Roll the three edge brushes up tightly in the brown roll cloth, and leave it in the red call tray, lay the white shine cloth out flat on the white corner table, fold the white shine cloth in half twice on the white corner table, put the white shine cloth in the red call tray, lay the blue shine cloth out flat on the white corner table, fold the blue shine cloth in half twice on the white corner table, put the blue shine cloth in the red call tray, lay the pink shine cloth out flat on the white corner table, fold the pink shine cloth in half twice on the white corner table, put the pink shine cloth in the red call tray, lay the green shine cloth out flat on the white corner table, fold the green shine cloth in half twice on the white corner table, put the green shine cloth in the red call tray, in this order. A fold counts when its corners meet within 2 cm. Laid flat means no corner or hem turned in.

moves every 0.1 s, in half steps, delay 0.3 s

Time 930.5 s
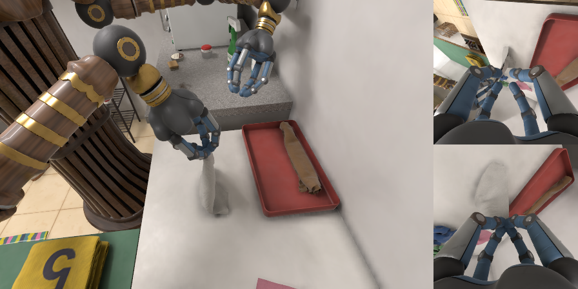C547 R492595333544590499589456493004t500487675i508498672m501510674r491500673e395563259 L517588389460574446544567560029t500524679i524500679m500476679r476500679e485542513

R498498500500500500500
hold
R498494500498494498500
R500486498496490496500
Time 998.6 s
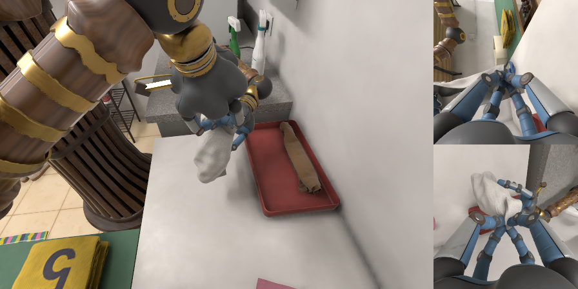C547 R503570334518590540567459562009t500485675i515501674m499514674r490499673e406552264 L494610346441523422453569555000t500509679i512502682m500492683r488498680e482591491

hold
hold
hold
hold
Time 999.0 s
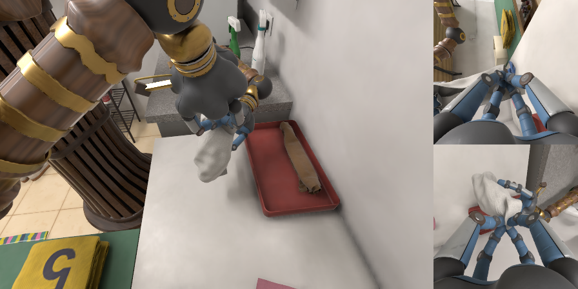C547 R503570334518590540567459562009t500485675i515501674m499514674r490499673e406552264 L494610346441523422453569556000t500509679i512502682m500492683r488498680e482591491

hold
hold
hold
hold
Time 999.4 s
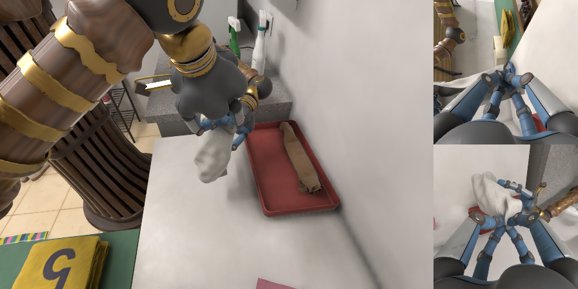C547 R503570334518590540567459562009t500485675i515501674m499514674r490499673e406552264 L494610346441523422453569556000t500509679i512502682m500492683r488498680e482591491

hold
hold
hold
hold
hold
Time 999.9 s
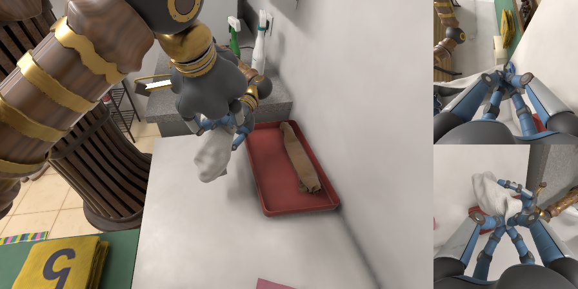C547 R503570334518590540567459562009t500485675i515501674m499514674r490499673e406552264 L494610346441523422453569556000t500509679i512502682m500492683r488498680e482591491

hold
R498498500 L500492504504498502500
R496500498 L500486506510496501500
R496502496 L503480510514496501500
R496504494 L503478512516496501500e519452507
R495504492 L503474514518496501500e521442506
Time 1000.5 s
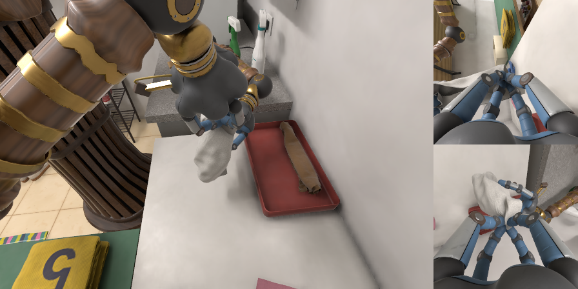C547 R503570333518590540567459562009t500485675i515501674m499514674r490499673e406552264 L494608346442525422452566557000t500509679i512502682m500492683r488498680e483589492

R495504492 L505472514522496500500
R493504493 L505468516524494500500
R493506491e494504496 L505466516526494502500
R493506491e494504496 L505464518526494502500
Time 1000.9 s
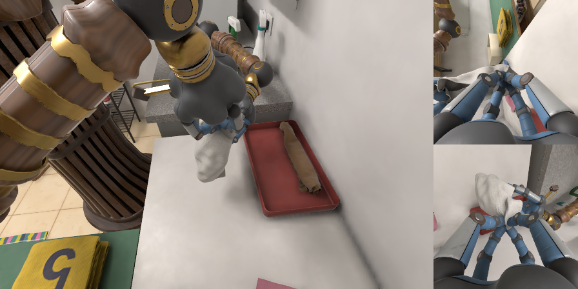C547 R502571332518590540567459562009t500485675i515501674m499514674r490499673e405553263 L496604349444536425450557565000t500509679i512502682m500492683r488498680e487576495

R495506490e494504496 L507462515528494502500
R495506490 L507462517530492502500
R495506490 L507462517530492502500e511410483
R495504490 L507460517530492502500e506408479
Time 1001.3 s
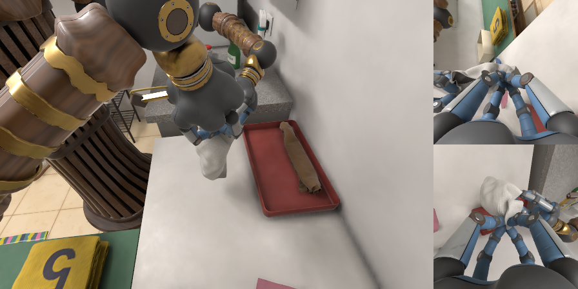C547 R501573329518590540567459562009t500485675i515501674m499514674r490499673e403554262 L498597353447550431445542572000t500508679i512502682m500491683r488497680e490559496

R493504491 L507458517530494502500
R493504493 L508460519532494501500
R495504492 L507460517532492501500
R496504494 L507462517530492502500
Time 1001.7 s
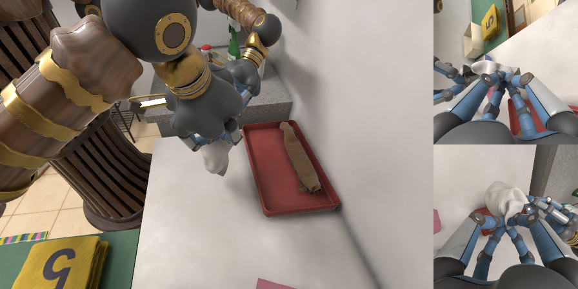C547 R500574327518590540567459562009t500485675i515501674m499514674r490499673e401555261 L500589357450564441440524576000t500508679i511501682m500492683r488498680e491539494

R496502496 L507464517530494502500
R498500498 L507464515528494502500
R498500498 L507466513528494502500e499470458
L505468514528494502500e500480456
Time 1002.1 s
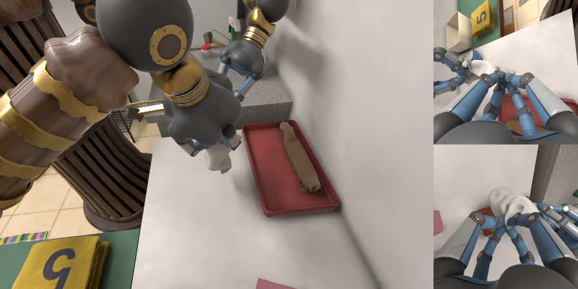C547 R500575325518590540567459562009t500485675i515501674m499514674r490499673e400556261 L502581361452575455435505576000t500508679i511500682m499491683r488499680e490523487

L505470514526494502500e501486458
R498498502 L498498502500500500500
hold
hold
